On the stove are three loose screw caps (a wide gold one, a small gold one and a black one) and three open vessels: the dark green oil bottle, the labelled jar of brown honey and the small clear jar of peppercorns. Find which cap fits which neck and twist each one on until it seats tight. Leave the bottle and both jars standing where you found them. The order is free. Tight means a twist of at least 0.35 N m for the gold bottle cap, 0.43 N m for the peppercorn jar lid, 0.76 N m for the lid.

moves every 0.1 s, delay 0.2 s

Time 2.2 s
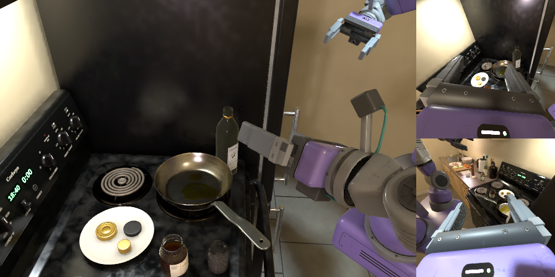C535 R589591480437524426422478559094e668549468 L523579358446518582579544543094e608541354

hold
R497509497502502497500 L496506504500499498500
R493523493505505492500 L490515509501499495500
R488536488508509487500 L483526516501498492500
R484545485509511483500 L476537522501496489500
R482551483509513480500 L471543525501494489500
R480555483509515479500 L469546527500493489500
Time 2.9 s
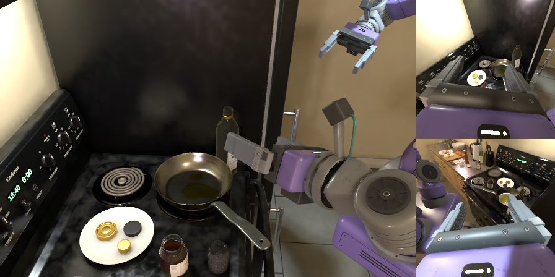C535 R585603476435540435425484564094e669548465 L517588363445522581582536545094e605540353

R478556482508517480500 L467547526497492490500
R477555482506518481500 L466546524495490492460
R474553482504520483500 L465546523494489494460
R470551483502521486494 L464546522492488495460
R467547484500522491500 L462547520489489496460
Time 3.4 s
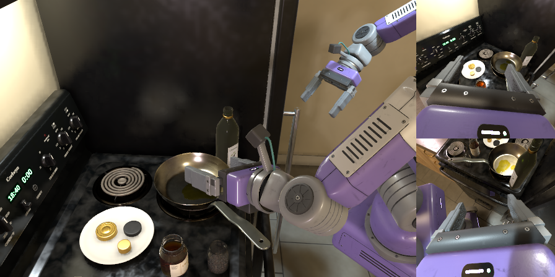C535 R574633466441571462445499583094e664546463 L499613377439535571579523557094e589541350

R465543486500524496500 L461546518488489496472
R469536489500522499500 L464543515488491496500
R475526493500519502500e482537543 L470537513489493496500
R476518496500517505500 L472533511490494497500
R471517496500519508500 L469537511490495495500
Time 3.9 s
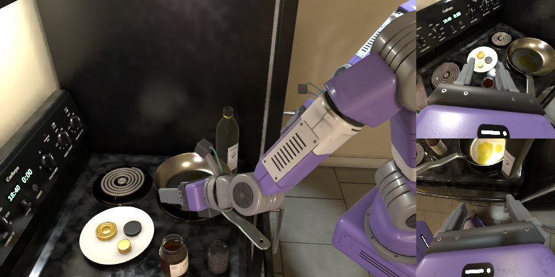C535 R557657458439578487483503598088e645555474 L479638386431552551570529565048e566546350

R466518497501522510500 L463543511490495492500
R464516499502523513500 L461543511491497489500
R466513501504523515500 L465540510494499487500
R473509502504520514500 L473532506497499488500
R479506502505517512500 L480523502498498491500
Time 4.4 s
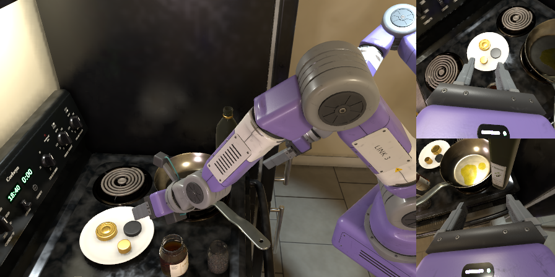C535 R540666456426566515521501598088e628581491 L461660393438570536570529565048e544558357

R481505503505516511500 L482518501499499492500e481535471
R480505506507517513500 L479523504501500489500e477550468
R478505510509519515500 L474529505503499485500e474563475
R479504513511520516500 L476527504504499486500
R483502516513519516500 L483520503503500489500
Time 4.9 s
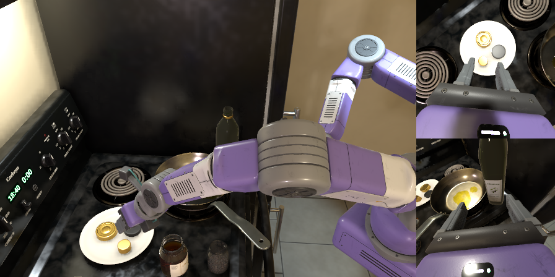C535 R528669459423543547552501585088e607600485 L449674395455582534574514566048e530580344

R491502519514515514500 L492511503502500493500
R497502521513511511500 L498503502
R499501514509506506500
R500500505504502502500
hold
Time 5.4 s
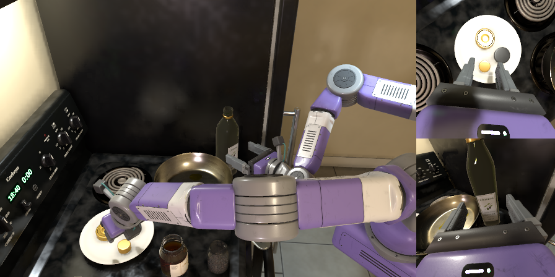C535 R521671468433510574574500567088e594616473 L442682397467587538575499566048e522601342

hold
R500501500
hold
hold
hold
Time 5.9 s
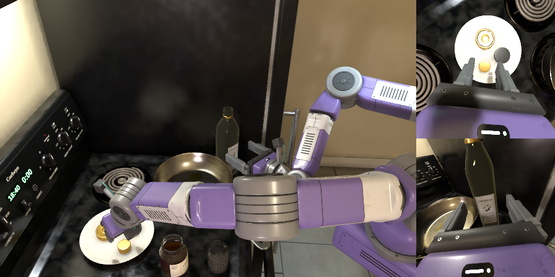C535 R521671468434508574574500567088e593618472 L442682397467587538575500566048e522600342

hold
R492497508500497500500 L499511502
R483494516500495500500 L498522504
R478496522 L498526504
R477499524500498500500 L498525503
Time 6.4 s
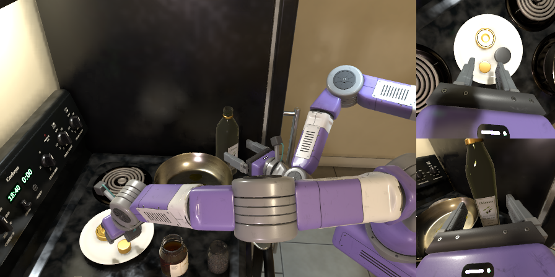C535 R519670471431508572573500569088e594617473 L442685397467587538575500566048e522602342

R479500521 L499521501
R484499517500500500460 L500516500500500500460
R491500509499500500460 L501509500500500500460
R497500502499500500460 L501503500500500500460
R500500500500500500460 L500499500500500500461
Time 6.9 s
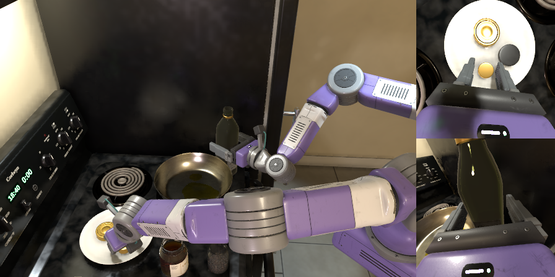C535 R508669482430508571571500570088e595616475 L442696398467587538575499566046e520611345

R501500500500500500460
R500501499500499500490
R500500498500499500490 L499499500
R502495496500500500490 L500488500
R505490493 L500475500
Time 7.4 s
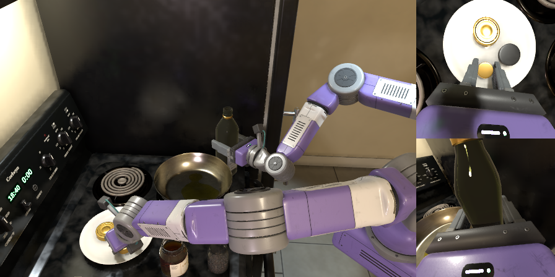C535 R508669482430509570571500571063e595616475 L442696398467587538575499566033e520611345

R512489486 L502459500
R519494480e500492499 L504448501
R523497476e499494498 L510444505
R524497477e498497497 L517446509500500500500
R521497479 L525449514
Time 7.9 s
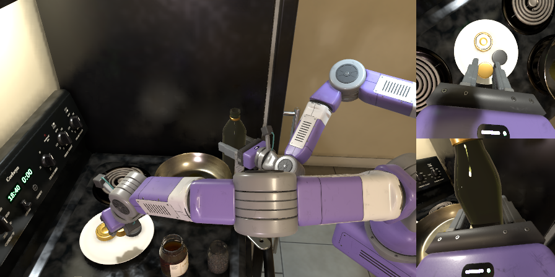C535 R514667474429509570571500571063e596613475 L443676399467587538575500567033e522600343

R517498483 L532455519
R509497491 L537461522
R503498497 L542467524
R500498500 L544471526
L545473527
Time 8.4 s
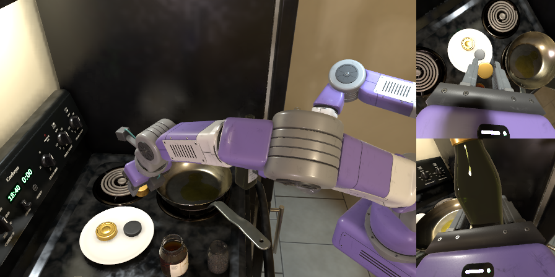C535 R523666466430509571571500571063e595613474 L459651408466586537575500567033e533576343

L546473527
L546473526
L546473526
L546474527
L546477528
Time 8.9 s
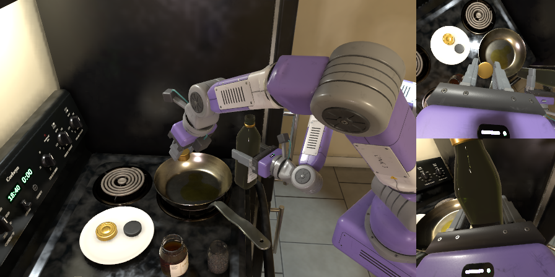C535 R523666466430509571571500570063e595613474 L484636423466586537575500567033e549556350

L547480529
L548485531
L548491532
L547498533
L545504533
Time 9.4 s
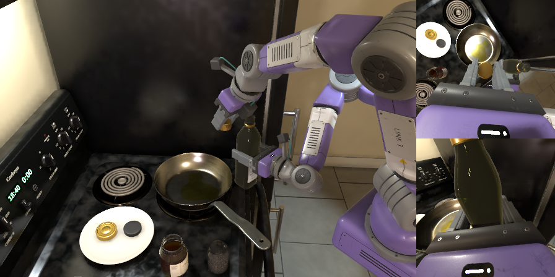C535 R523666466430509571571500570063e595613474 L510625440466586537575500567033e563546357

L537506528
L528505521
L519503513
L511502507
L505502502
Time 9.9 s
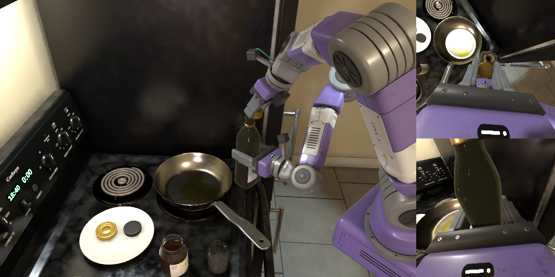C535 R523666466430509571571500570063e595613474 L530627456467586537575500566033e557548363

hold
L500500500
hold
hold
hold
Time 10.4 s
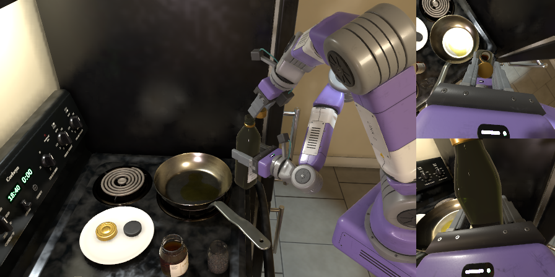C535 R523666466430509571571500571063e595613474 L532627457467587538575500566033e556549365

hold
hold
hold
L495501506
L489502512
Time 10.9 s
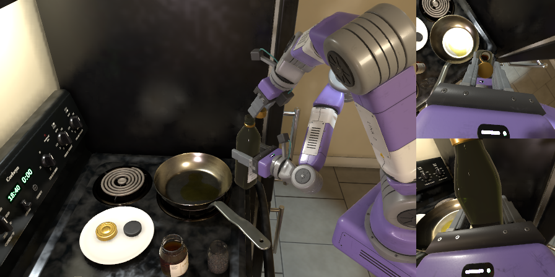C535 R523666466430509571571500571063e595613474 L532627457467587538575500566033e556549365

L486504514
L487506513
L493508508
L499508502
L501508499
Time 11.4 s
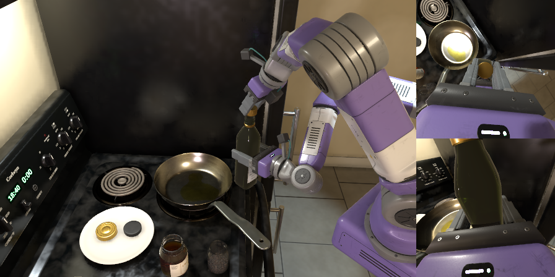C535 R523666466430509571571500571063e595613474 L526630463467587537575500566033e549553370

L501507499
L500505500
L500502500
hold
hold
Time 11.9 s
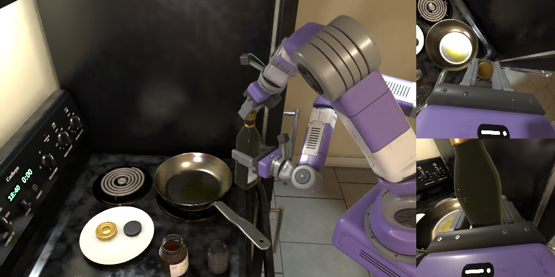C535 R523666466430509571571500571063e595613474 L526633463467587538575500566033e547554371

L500505500
L500509500500500500513
hold
L501502499
hold
